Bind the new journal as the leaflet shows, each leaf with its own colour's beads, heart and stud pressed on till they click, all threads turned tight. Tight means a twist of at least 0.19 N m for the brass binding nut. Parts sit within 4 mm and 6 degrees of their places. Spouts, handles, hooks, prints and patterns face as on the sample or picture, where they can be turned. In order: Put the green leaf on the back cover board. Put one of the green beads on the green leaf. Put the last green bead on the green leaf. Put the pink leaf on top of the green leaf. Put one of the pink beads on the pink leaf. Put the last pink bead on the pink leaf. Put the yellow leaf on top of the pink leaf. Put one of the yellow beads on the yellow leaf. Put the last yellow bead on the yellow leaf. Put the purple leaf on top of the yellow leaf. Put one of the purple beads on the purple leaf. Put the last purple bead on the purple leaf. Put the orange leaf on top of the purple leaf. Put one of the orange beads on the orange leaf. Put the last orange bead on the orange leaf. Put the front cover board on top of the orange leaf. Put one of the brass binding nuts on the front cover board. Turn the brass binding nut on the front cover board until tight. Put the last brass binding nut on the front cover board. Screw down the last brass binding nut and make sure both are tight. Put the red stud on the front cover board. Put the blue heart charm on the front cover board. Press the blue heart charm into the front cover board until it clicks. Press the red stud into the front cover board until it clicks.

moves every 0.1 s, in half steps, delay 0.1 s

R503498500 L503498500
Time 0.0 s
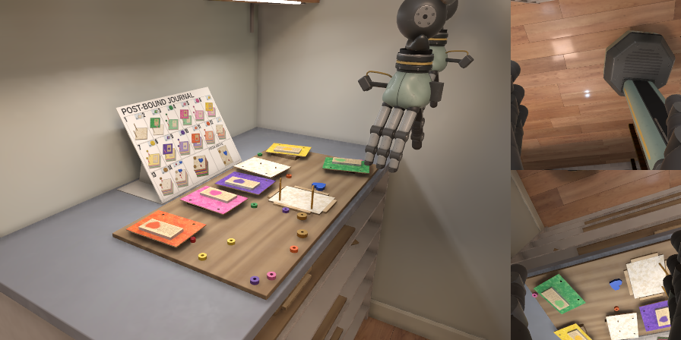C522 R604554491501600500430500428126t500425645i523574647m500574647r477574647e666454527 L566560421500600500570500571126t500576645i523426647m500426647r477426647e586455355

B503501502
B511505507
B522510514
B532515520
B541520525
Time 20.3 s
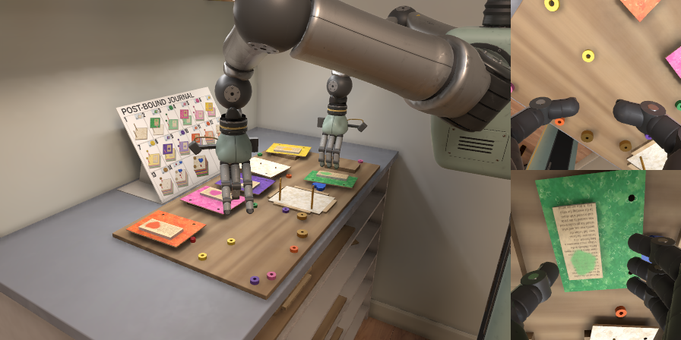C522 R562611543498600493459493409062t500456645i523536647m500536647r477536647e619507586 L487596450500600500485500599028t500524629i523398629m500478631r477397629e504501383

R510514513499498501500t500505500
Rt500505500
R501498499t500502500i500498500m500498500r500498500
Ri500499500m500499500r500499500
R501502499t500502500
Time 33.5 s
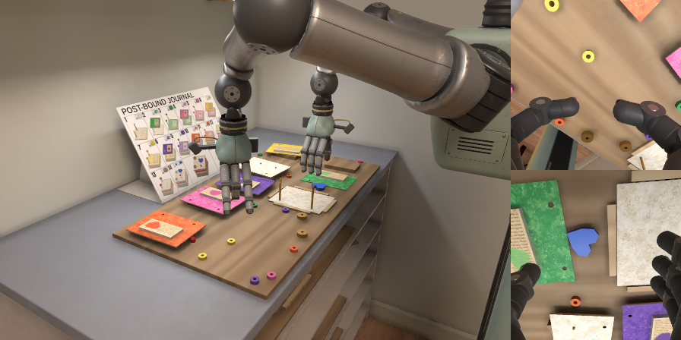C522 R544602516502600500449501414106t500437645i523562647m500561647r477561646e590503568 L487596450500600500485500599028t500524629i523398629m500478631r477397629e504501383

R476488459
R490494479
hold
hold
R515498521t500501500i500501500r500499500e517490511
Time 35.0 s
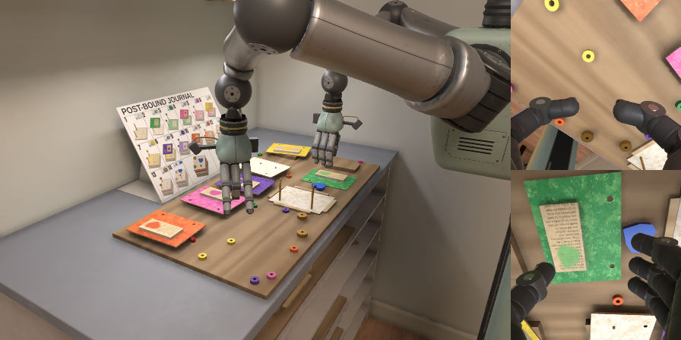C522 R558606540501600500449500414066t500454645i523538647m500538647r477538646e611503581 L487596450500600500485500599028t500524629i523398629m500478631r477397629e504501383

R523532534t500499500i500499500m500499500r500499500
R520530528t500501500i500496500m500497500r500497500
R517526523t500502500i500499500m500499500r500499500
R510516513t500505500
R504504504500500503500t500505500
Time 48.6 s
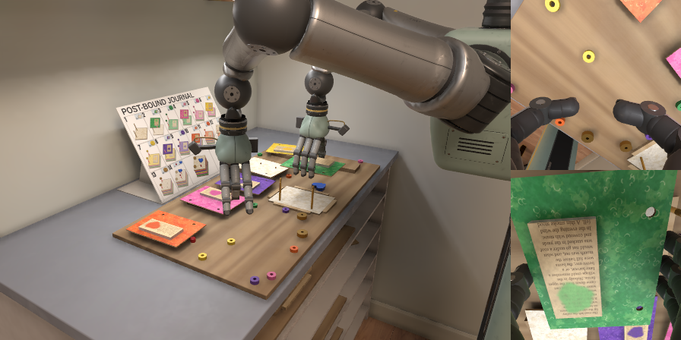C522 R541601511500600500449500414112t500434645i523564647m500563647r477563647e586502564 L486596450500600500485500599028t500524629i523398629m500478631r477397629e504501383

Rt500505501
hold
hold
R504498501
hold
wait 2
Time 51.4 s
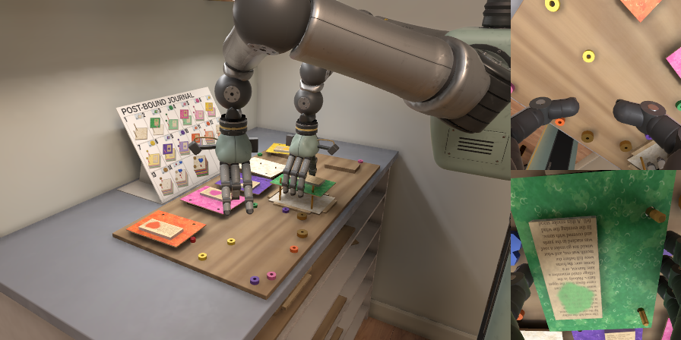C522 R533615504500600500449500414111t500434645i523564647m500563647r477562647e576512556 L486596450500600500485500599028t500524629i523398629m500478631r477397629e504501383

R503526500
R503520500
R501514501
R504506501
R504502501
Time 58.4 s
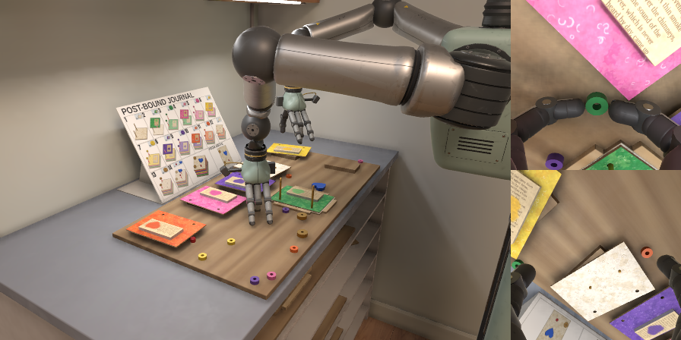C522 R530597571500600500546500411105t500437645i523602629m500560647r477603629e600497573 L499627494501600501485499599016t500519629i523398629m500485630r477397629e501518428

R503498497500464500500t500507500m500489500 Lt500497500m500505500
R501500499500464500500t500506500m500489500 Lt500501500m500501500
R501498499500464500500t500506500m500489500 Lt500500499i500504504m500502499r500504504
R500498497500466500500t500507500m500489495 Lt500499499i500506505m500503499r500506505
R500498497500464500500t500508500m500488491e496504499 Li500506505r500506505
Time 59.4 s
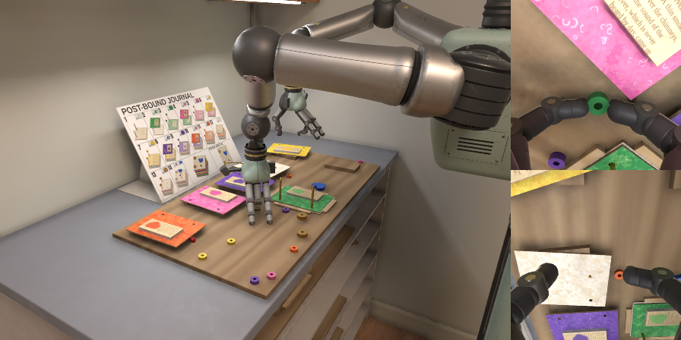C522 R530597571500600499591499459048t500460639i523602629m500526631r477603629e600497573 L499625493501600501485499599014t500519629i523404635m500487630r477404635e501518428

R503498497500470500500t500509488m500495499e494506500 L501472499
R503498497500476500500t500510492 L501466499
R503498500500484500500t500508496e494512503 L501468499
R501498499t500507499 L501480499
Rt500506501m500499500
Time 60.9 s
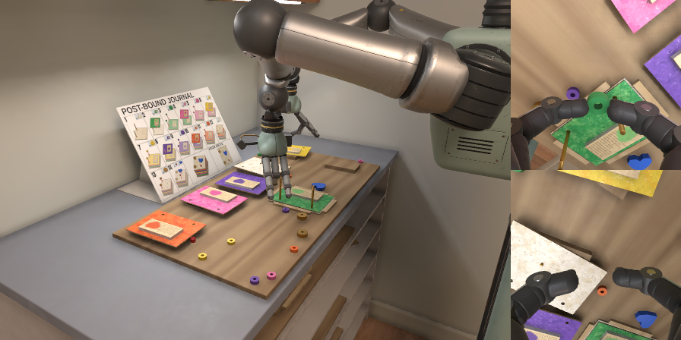C522 R525601576501600502600499507028t500476629i523602629m500522631r477602629e595501572 L514606491500600501477499597014t500519629i523405636m500487630r477405636e502506424

R483512520506464500500e479524493 L598484488499490499500e513476521
R484514518504464501500e479522493 L593488486499492499500e518466527
R486514520503462500500e479516490 L585490486500492500500e517474526
R486512520504462501500e482520493 L565494489
R484512518504464501500e483524494 L544494493500496497500
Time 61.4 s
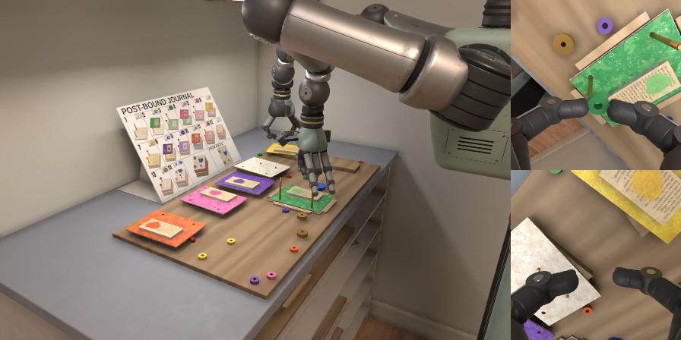C522 R520605583499600505590499545028t500476629i523602629m500522631r477602629e591506570 L538603489500600500470500595014t500519629i523405636m500487630r477405636e506500430

R483514520504464501500e482524493 L523496497
R482514518504464501500e483526494
R484512518503464503500e484524496
R486512520503462503500e484528496
R486512520504462501500e484526493
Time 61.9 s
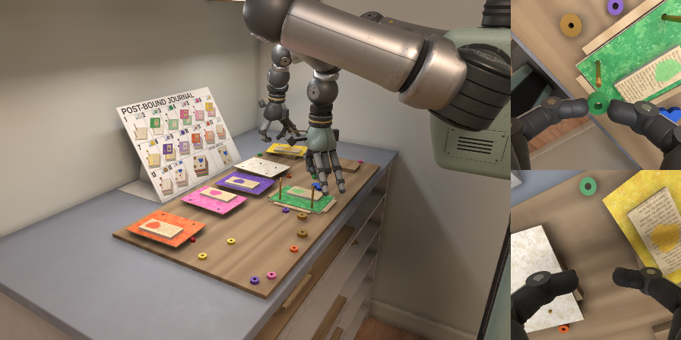C522 R515609589495600507569498573028t500476629i523602629m500522631r477602629e588512569 L540603489501600500469501595014t500519629i523405636m500487630r477405636e506501431

R484512518503464503500e483524491
R484512518501464501500e482528490
R484512518503464503500
R484514518503462503500
R486512520503462503500
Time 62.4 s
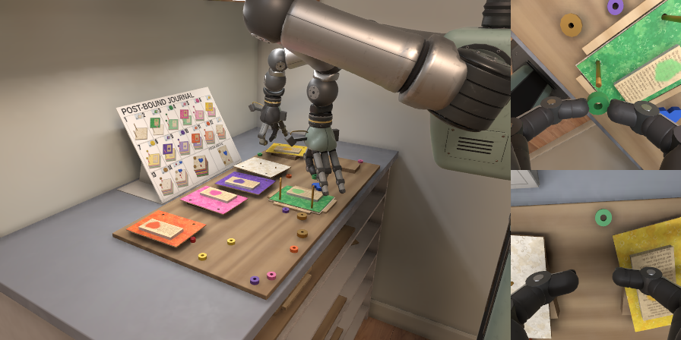C522 R510613594491599506539498592028t500476629i523602629m500522631r477602629e585517568 L540603489501600500469501595014t500519629i523405636m500487630r477405636e506501431

R484512518503464503500
R484512518501464504500
R486512520501464504500
R487510518503468503500
R490508513501476501500
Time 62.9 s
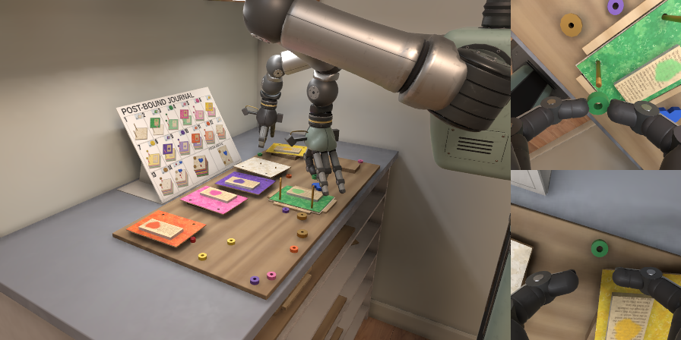C522 R505617600487599504508497600028t500476629i523602629m500522631r477602629e581521565 L540603489501600500469501595014t500519629i523405636m500487630r477405636e506501431

R494504506501482501500
R499500501
hold
hold
hold
hold
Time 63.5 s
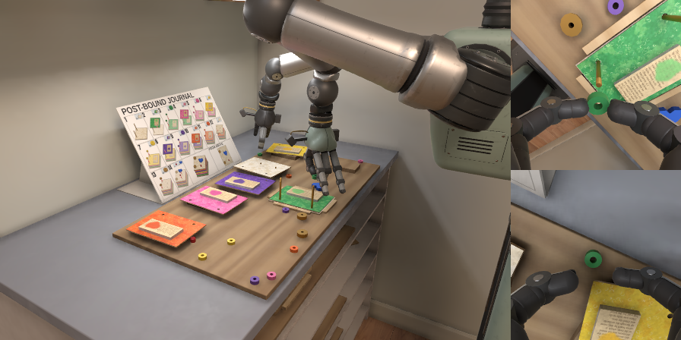C522 R504618601486599503502497600028t500476629i523602629m500522631r477602629e580522563 L540603489501600500469501595014t500519629i523405636m500487630r477405636e506501431

hold
hold
R504498499
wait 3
R501512496 L497506497501500501500
R500526494499500499500 L494516497501498501500
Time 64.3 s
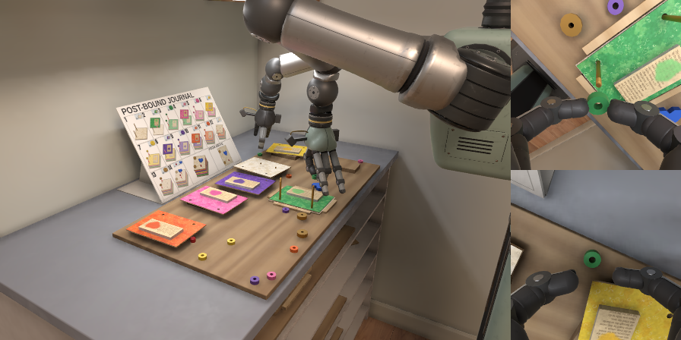C522 R504619601486599503502497600028t500476629i523602629m500522631r477602629e580523563 L540603489501600500469500595014t500519629i523405636m500487630r477405636e506501431

R500532494 L497518497
R500530494 L499516499
R503524497 L501514499
R504514496 L503514497
R504506496 L503520497
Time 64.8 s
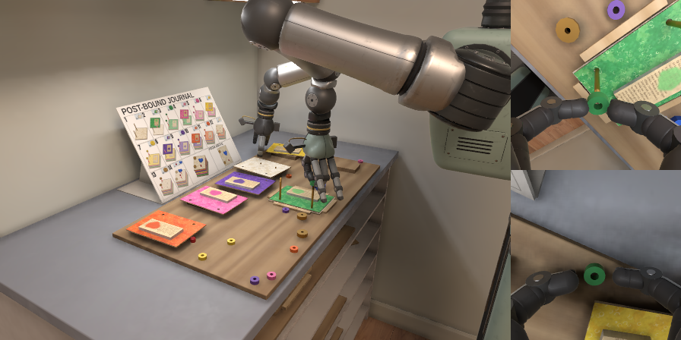C522 R504626600487599503502498600028t500476629i523602629m500522631r477602629e578529561 L539608489501600500468500595014t500519629i523405636m500487630r477405636e505504432

L500528497
L500536497
L501542499
L501546499
L501544499
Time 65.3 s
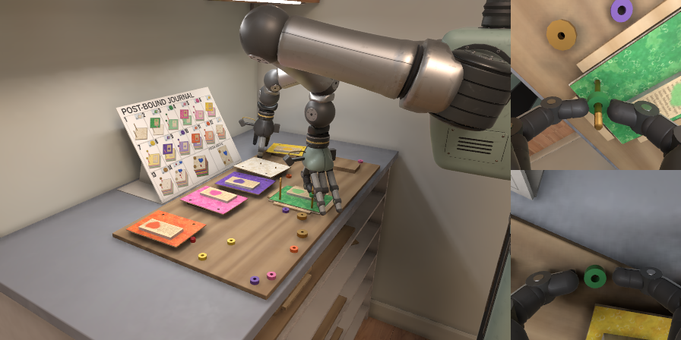C522 R504627600487599503502498600028t500476629i523602629m500522631r477602629e578530561 L539620488501600500468500595014t500519629i523405636m500487630r477405636e504511434

L501534499501500501500
L503524497t500498499m500504498
hold
L500502497
hold
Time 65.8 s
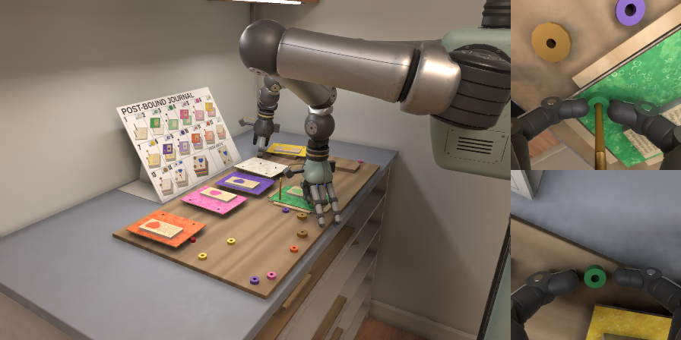C522 R504627600487599503502498600028t500476629i523602629m500522631r477602629e578529561 L539624488500600501468499595014t500519629i523405636m500487630r477405636e504516435

L501498499
Rt500502500m500498500 Lm500503499
R504500499t500505500m500495500 L501498499t500499500m500501500
R504502499m500495500 L501498499500502500500t500501500m500499500
R506502497t500504500m500495500
Rt500503500m500495500 L501496499t500502500m500499500
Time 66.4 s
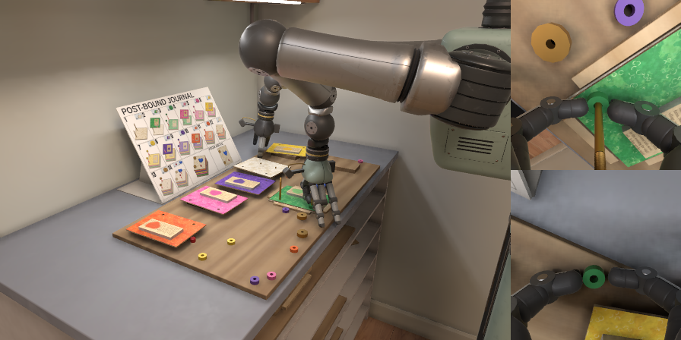C522 R504627600487599503502498600019t500480628i523602629m500517631r477602629e578530561 L539624488501600501469500595016t500519629i523405636m500486631r477405636e504515435

Rm500495500 L501486499m500499500
Rt500503500m500495500 L501470499t500503500m500497500
Rt500499500m500499499 L501448499i500499500m500497500r500499500
Rt500500499i500496504m500498498r500498502 L501432499t500501500i500496497m500496500r500496497e506452486
Rt500501499i500494505m500496498r500496504 L501428499i500494495r500494495
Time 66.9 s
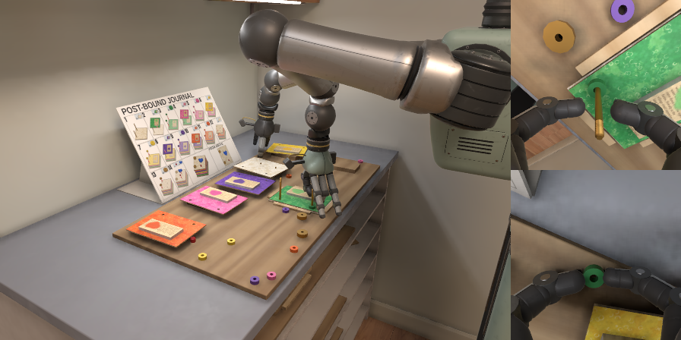C522 R504627601487599503502498600015t500481628i523601631m500514630r477602630e578530561 L539612488500600501469499595022t500522629i523403635m500482631r477403635e504508433

Ri500494505r500495504 L500436497500498500500t500499500i500496496r500496496
R503498497m500497499 L487452496i500496496r500496496
Ri500496503r500497503 L472466491499502499500i500496496r500496496
R503492497i500496503r500495503 L455478489500514500500r500493494
R503484497 L441484483499526501500
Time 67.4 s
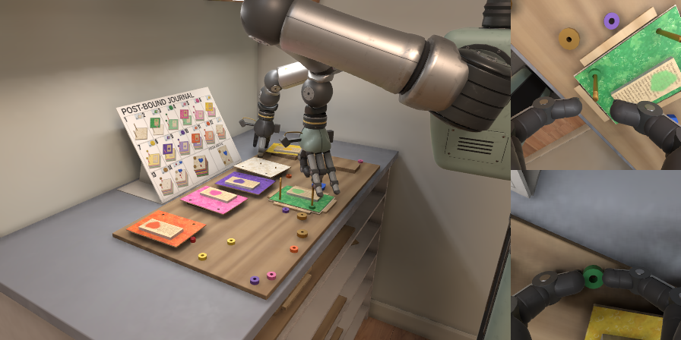C522 R504627601487599503502498600014t500481628i523594636m500513630r477596635e578530561 L533602487501600501472499596023t500521629i523402633m500481631r477402633e504501426

R503476497 L422488479499534501500r500496496
R504472496t500502500i500498501r500498502 L410490474500536500500i500498498
R504466496 L398490471500538500500e493490450
R503464497 L395490471500538500500i500495496e497488460
R504476499 L394492473500538500500
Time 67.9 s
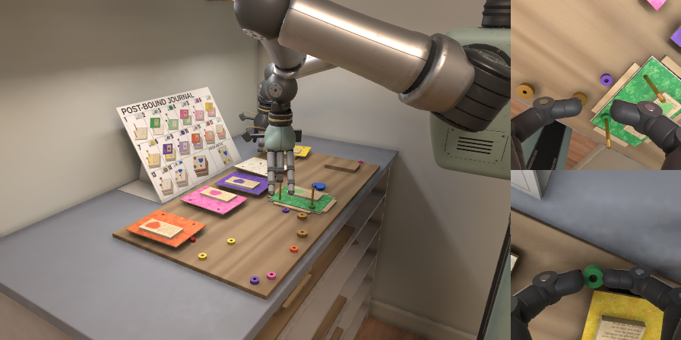C522 R504619601487599503502497600014t500481629i523591638m500513630r477592638e579524562 L505599480501600501509499600023t500521629i523402633m500481631r477398629e503498412

Ri500499501r500500499 L397492473500538503500
L395492474500538503500
Rr500500499 L395490474500538500500i500498498
L401490474500536500500
L408492476500534503500e496514504
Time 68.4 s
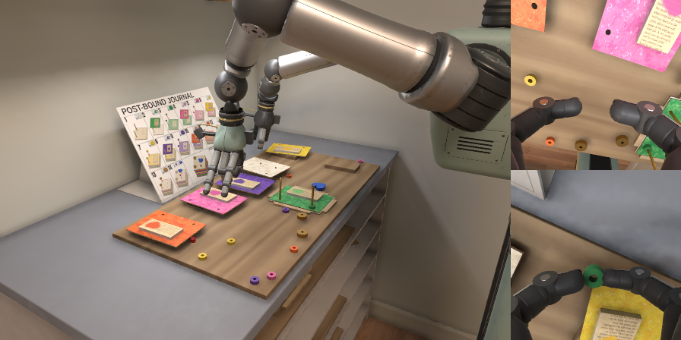C522 R504619601487599503502498600014t500481629i523591639m500513630r477591637e579523562 L476597472501600501543499590023t500521629i523399631m500481631r477398629e503497407

L431494481500528503500i500498498e494518508
L453496487500520500500i500497497e499508513
L476496493e500502514
hold
hold
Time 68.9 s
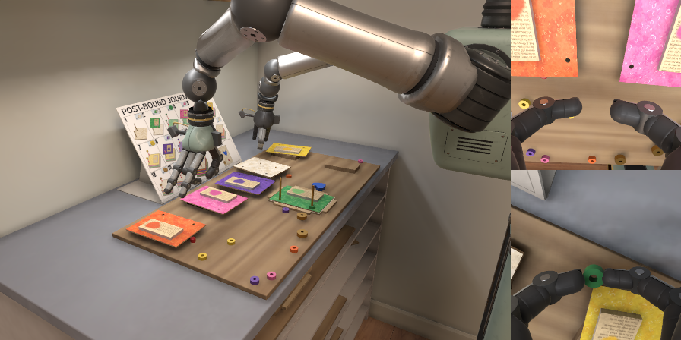C522 R504619601487599503502498600014t500481629i523591639m500513630r477591637e579523562 L467597470501600501553499585023t500521629i523399631m500481631r477398629e502499408

hold
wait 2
Lt500502502i500498498m500498502r500501501
Lt500513512i500505504m500486511r500508507
Lt500533518i500515510m500467517r500518513
Lt500546514i500522513m500458514r500524515
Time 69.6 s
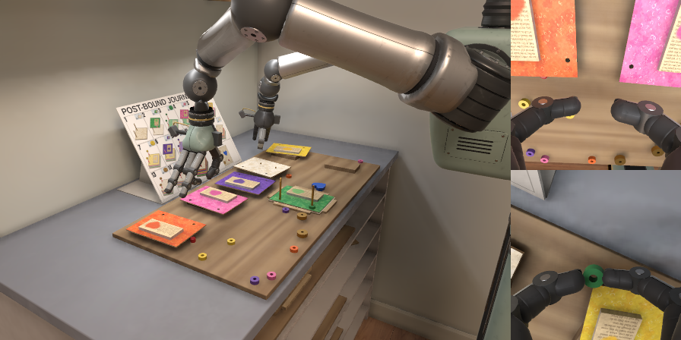C522 R504619601487599503502498600014t500481629i523591639m500513630r477591637e579523562 L467597470500600501553499585048t500533640i523407637m500467642r477405635e502499408

Lt500539506i500516508m500464505r500521511
Li500507503r500513506
Lt500514498m500487498
Lt500507498i500502500
hold
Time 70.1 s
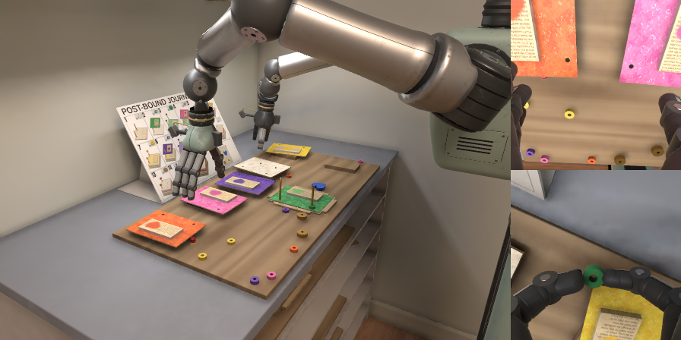C522 R504619601487599503502498600014t500481629i523591639m500513630r477591637e579523562 L467597470500600501553499585126t500574646i523424646m500427647r477425646e502499408

R504494493500506503500 Lt500498499i500506500m500504499r500505500
R506484486499514501500t500503498m500498500r500500501 L503498500500502500500t500499500i500502500m500501500r500502501
R507480476500522500500 Lt500497501i500502501m500502501r500502501
R509482466500530500500 Lt500498500i500501500m500501500r500502500
R509484463499534501500 Lt500499500r500502500
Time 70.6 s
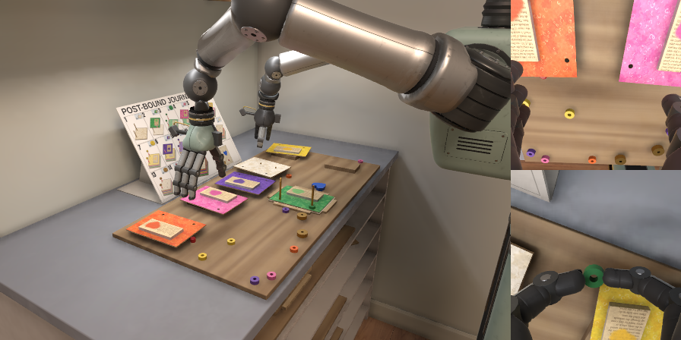C522 R504616597487599504515498599014t500482628i523591639m500514631r477592638e582519565 L467597470501600501554499584126t500572646i523428647m500428647r477428647e502499408

R507488465499536501500 Lt500498500m500502500r500501500
R507492467499538499500 Lt500500499i500501499r500501499
R507494465499538499500 Lt500499500i500501500r500501500
R506494460499536501500 Lt500498500m500501500r500502500
R507492459499538501500 Lt500501500m500500499r500499500
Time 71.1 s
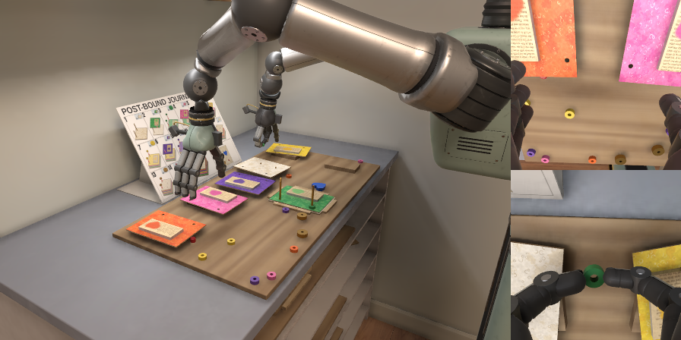C522 R506614587488599508551499586014t500482628i523591639m500514631r477591638e584517567 L467597470501600501554499584121t500570645i523431647m500431647r477431647e502499408

R510492459499538501500
R507494456499536501500 Lm500499500
R506494455499538501500
R507494453500538500500t500501500m500496498 Lr500501500
R507494453500538500500
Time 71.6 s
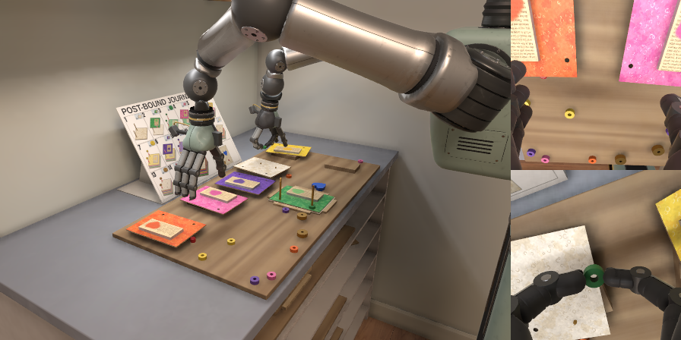C522 R507612576491599511576500565014t500482628i523591639m500514631r477591638e585517567 L467597470501600501554499584123t500571645i523431647m500430647r477430647e502499408

R507492456499536501500
R507492456499538501500
R507494456499538501500e482494482
R507494453500538500500e479486476
R507492456500538500500e482482476
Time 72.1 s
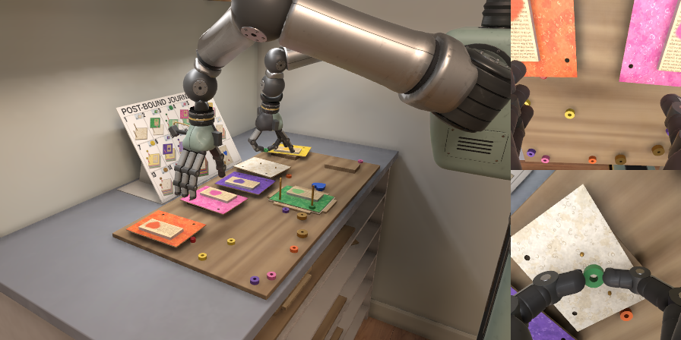C522 R509611563495599513595501531014t500482628i523591639m500513631r477591638e582515564 L467597470501600501554499584123t500571645i523431647m500431647r477431647e502499408

R507492456499538501500e483482477
R507492456499538501500e482484476
R507494456500538500500e482490476
R507494456501538501500e482492476
R506492455500536503500e482490476
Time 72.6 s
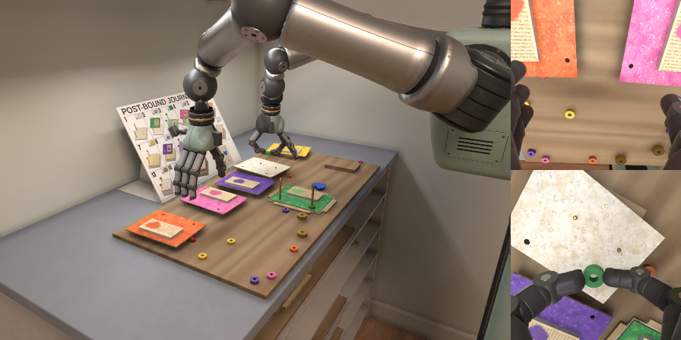C522 R510609552498599514600502499014t500482628i523591639m500513631r477591638e578511559 L467597470501600501554499584123t500571645i523431647m500431647r477431647e502499408

R509494455499538501500e482494476
R507494456500538500500e482494473
R507494456500538500500e482490470
R507492456501538501500e483488472
R509492458501538501500e483490472
